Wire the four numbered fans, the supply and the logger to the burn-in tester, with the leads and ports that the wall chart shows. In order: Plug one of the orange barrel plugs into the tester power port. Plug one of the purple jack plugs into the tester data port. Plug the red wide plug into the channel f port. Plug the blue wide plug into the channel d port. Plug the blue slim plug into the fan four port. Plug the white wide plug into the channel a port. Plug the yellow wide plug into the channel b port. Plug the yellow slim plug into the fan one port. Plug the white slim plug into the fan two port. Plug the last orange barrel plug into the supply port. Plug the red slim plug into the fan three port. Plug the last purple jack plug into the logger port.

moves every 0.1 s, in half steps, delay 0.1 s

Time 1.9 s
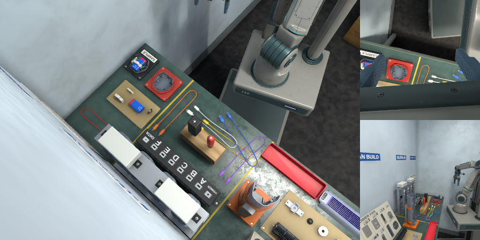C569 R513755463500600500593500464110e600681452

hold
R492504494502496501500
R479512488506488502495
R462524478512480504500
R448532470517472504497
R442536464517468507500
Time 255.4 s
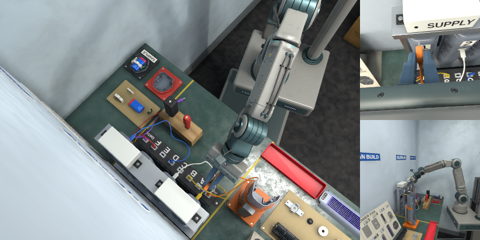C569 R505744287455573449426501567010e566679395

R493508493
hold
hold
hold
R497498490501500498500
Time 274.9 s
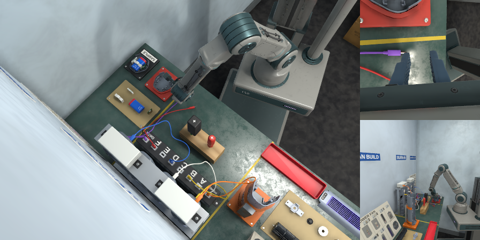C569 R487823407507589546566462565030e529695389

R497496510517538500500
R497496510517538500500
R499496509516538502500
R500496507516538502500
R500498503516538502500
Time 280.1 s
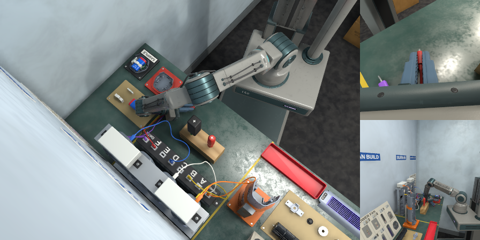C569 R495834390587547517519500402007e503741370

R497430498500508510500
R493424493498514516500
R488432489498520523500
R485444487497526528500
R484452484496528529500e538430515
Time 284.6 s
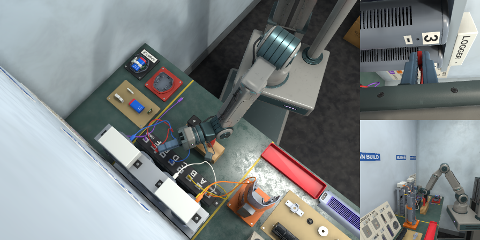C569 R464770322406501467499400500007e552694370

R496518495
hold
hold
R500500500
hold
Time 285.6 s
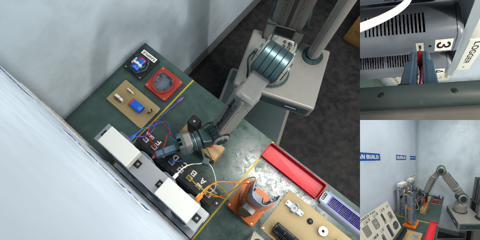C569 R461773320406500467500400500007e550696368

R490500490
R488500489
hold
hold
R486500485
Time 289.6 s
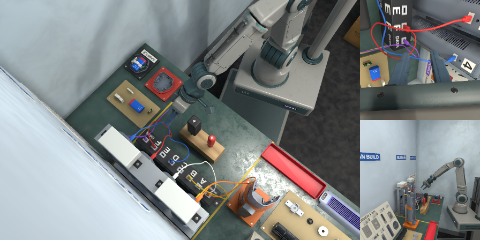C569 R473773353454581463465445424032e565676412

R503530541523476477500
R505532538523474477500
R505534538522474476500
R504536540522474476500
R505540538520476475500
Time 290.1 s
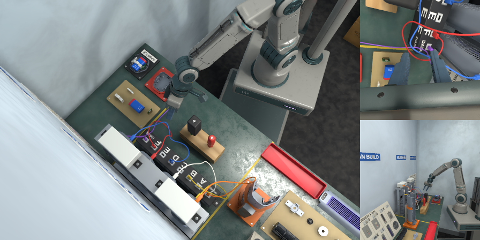C569 R474780362477593471474465410032e556678409

R507540539520474475500
R505540538519474474500
R504540540519474474500
R504542540517474473500
R502542538517474473500
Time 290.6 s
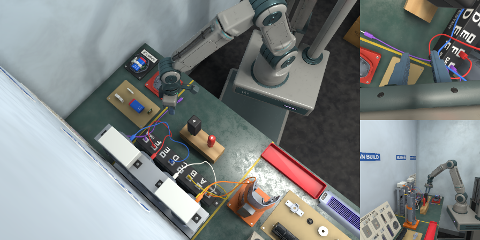C569 R476790372504599484490485402032e544683404

R502544538517472473500
R501544537516472474500
R499544539514472473500
R499544539514474473500
R497544539514472470500
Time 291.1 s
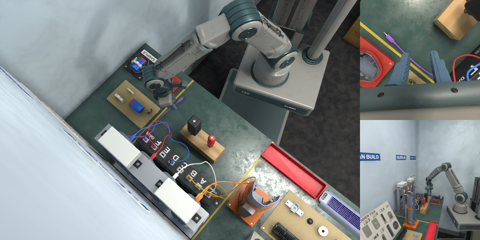C569 R476802382531595502514498401032e528692398

R497544539513472472500
R495544538513472472500
R495544538513472472500
R495544538513472472500
R494548540511474474500
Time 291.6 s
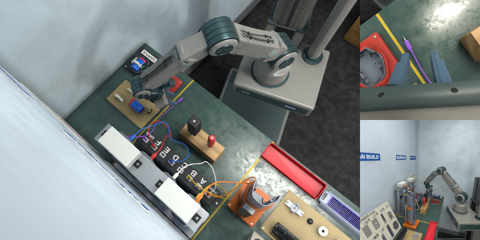C569 R475812391549585520536501407032e513706394

R501556537509478477500
R508566533507482480500
R515562523505490489500
R516548516502496497500
R510526507
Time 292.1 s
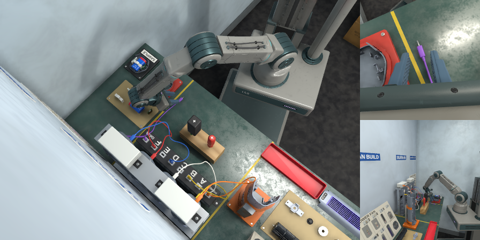C569 R477827398557577531548500412032e504718391

hold
hold
hold
R509510501500500500493
R516524502500498500491
R518530503
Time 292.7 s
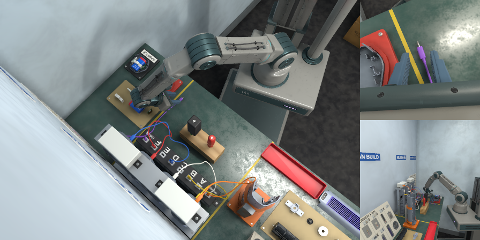C569 R478829399556577530548500412023e504719391

R512526504
R507522505
R505520503
hold
R503504500
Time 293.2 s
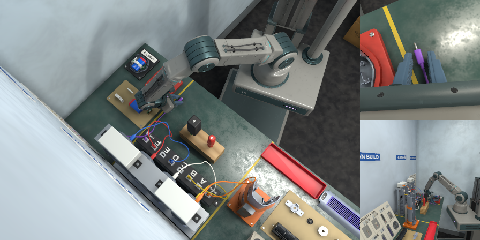C569 R481835399556577531548500412023e503721390

R500502500500500500477
hold
hold
R502502501
hold
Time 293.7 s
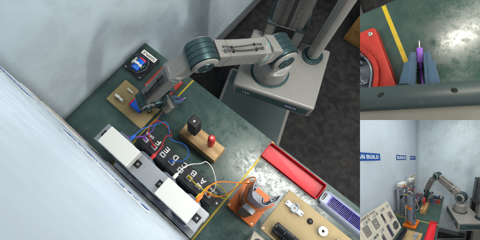C569 R481835399556577531548500412010e502721390

hold
R502478501
R500454503500498500500
R497434505498488503500
R493434507495478504500
R489446509495470504500
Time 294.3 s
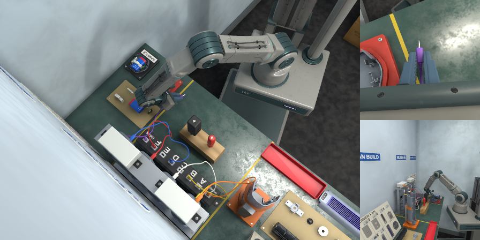C569 R480825400552578534555499416010e508713392

R485464511492464504500
R484474513492460504500
R485474511491460506500
R485474511491460506500
R483474510491460506500
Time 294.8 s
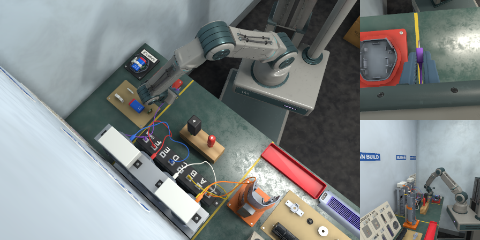C569 R476817403536583542579497439010e515704393

R483476510491460506500
R483474510491460506500
R483474510491462506500
R483474510491462506500
R484476508491460506500
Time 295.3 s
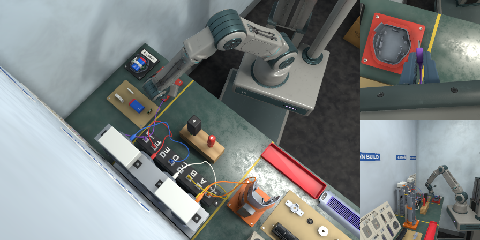C569 R472811406517588544595497469010e522696397

R484474508493460507500
R482470504494460508500
R480466500497462510500
R478462497500462514500
R477460491503462517500
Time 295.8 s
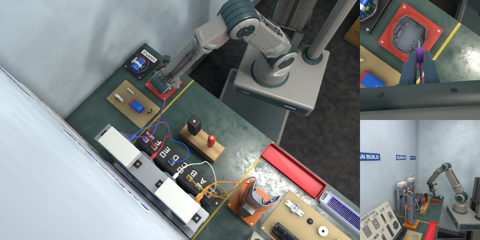C569 R466802406492590542600506507010e532689402

R475458487504464518500
R474456484506464519500
R474454484505464521500
R477454484503464520500
R477454481503464520500
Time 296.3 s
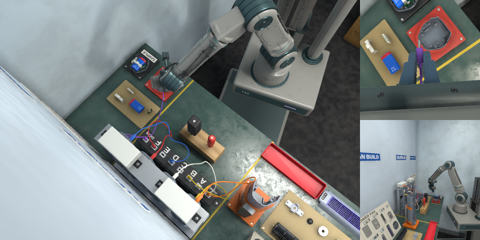C569 R461792403467586540592520535010e543683404

R477454481504464518500
R478454479504464518500
R477452477504464518500
R479454475504462518500
R479454475503462517500
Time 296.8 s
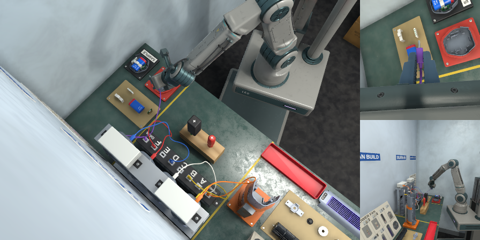C569 R455779397441576526569532565010e552679407

R480456473503462517500
R481458472504462515500
R482460470505462513500
R483462468504462512500
R484466467504462512500
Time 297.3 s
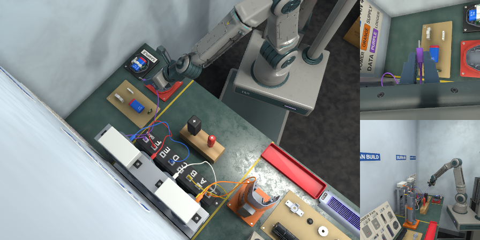C569 R450770390428569508544536583010e559677412

R486470465505460511500
R485470462506460509500
R488470462507460507500
R489472460505460506500
R490474459507460505500
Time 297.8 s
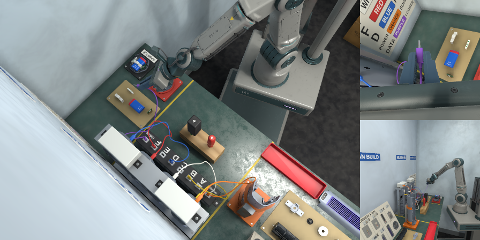C569 R447763381424563485510534594010e561676414

R490474459508460503500
R491472457509460504500
R494470457510460503500
R494468457510460503500
R495468455512460501500
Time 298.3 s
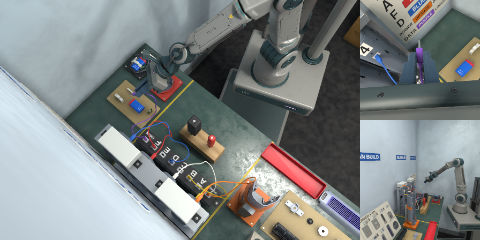C569 R445756370431563465476526593010e560676413

R497466456512460501500
R500462456514462500500
R500460456514462500500
R501460454517464500500
R501462454518464498500e486506475
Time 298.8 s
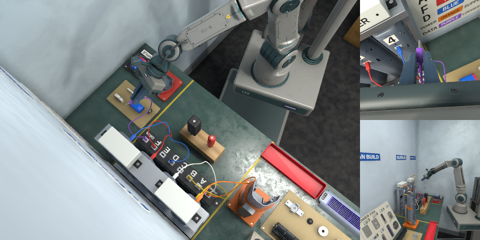C569 R445746358446569451444514581010e557677411

R504458453520464500500
R504462453522466501500
R492482453519472501500
R482506446516480499500
R475524453510488500500
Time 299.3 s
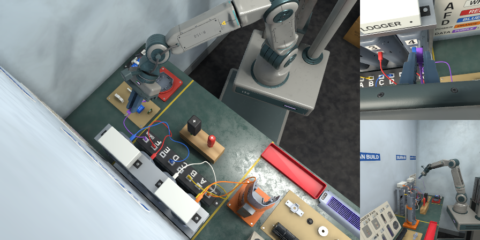C569 R443742345459577451425503567010e551680403

R477528467
R488518486
R496508495
hold
hold
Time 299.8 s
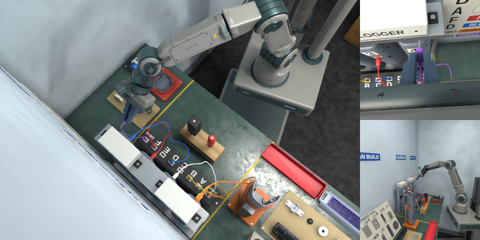C569 R441745342459577451425502566010e547682399

hold
hold
R494502488
R489506477497498500500
R486506475
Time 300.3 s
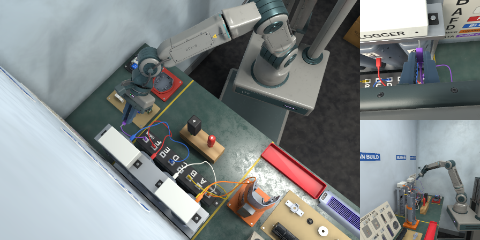C569 R440745340459577451424502565010e546683398

R489502485
R490498490
R491500489
hold
R495502494
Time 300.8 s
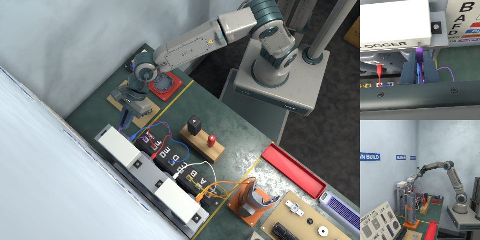C569 R438746337459577450424502565010e544684396

hold
hold
hold
R493502493
R489500487
R486500482
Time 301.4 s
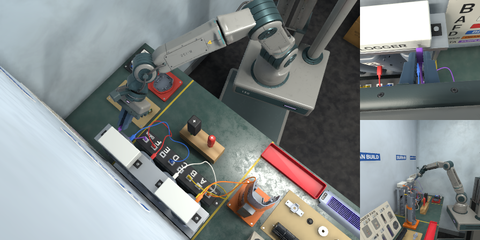C569 R437745337460577450424503565010e543685395

R482500480
R482502480497500505500
R488502486494500508500
R488500486498500503500
R488500489504500498500
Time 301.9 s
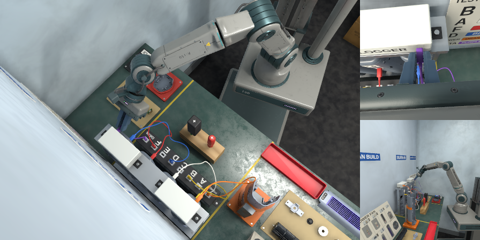C569 R436745336461578451424502565010e542686394

R493500495503500500500
R499502502497500505500
R500502503
hold
hold
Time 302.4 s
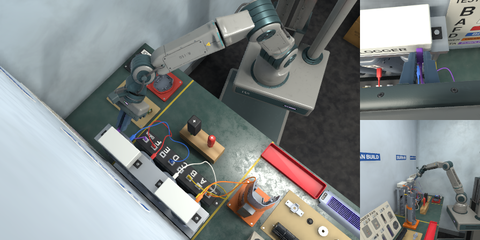C569 R436746336459577450424502565010e542685395

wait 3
R502502504
hold
hold
R502500504501502498522
hold
R502500501500500500500
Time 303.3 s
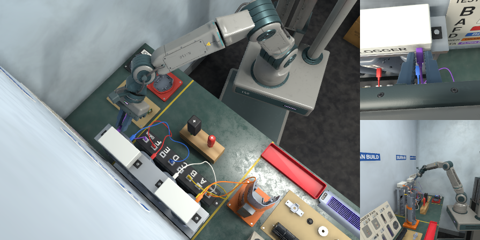C569 R436746336459577450424502565032e543685395

hold
R502498501
R507482510
R518466523
R528450537
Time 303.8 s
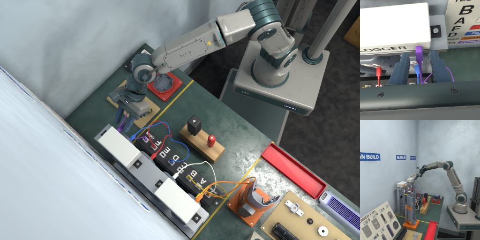C569 R438743338459577450424502565032e545684397

R528444550500502500500
R515456572502504501500
R498476592502508501500
R485494607503510502500
R480502611504512501500
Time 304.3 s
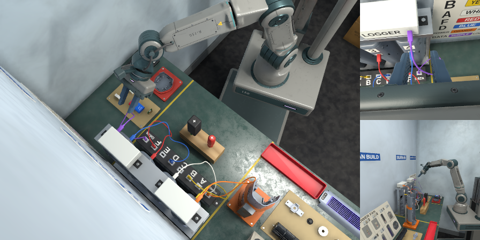C569 R441734354456576452427501568032e552679405

R479508613504512501500
R479510613504512501500
R482512612506510502500
R484512612507510500500
R487514604507510500500
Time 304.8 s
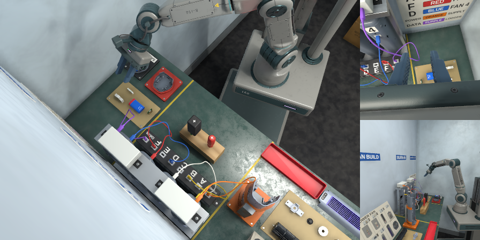C569 R436736382451578460433497574032e552678411

R487514594506508499500
R492510573506506499500
R494508553
R497504528503502500500
hold
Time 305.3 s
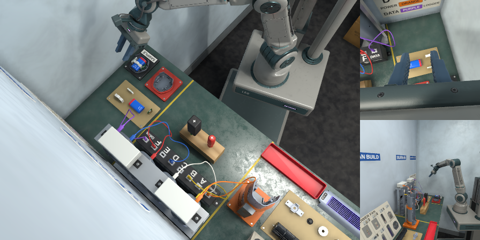C569 R433739401450579466437494578032e550679413

hold
hold
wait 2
R500498497
hold
hold
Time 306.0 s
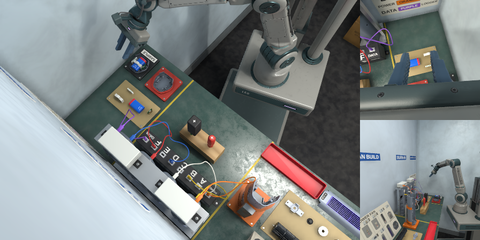C569 R433738402450579466438494578032e550679413

hold
hold
hold
hold
hold
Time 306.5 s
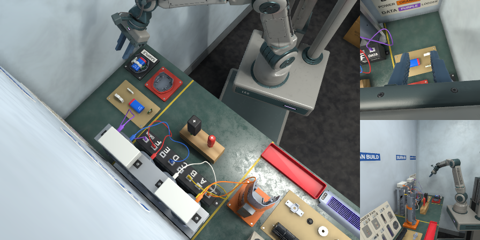C569 R433738402450579466438494578032e550679413

hold
hold
hold
hold
hold
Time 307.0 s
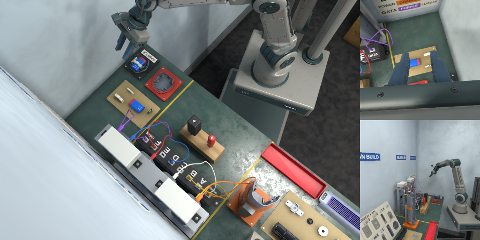C569 R433738402450579466438494578032e550679413

done
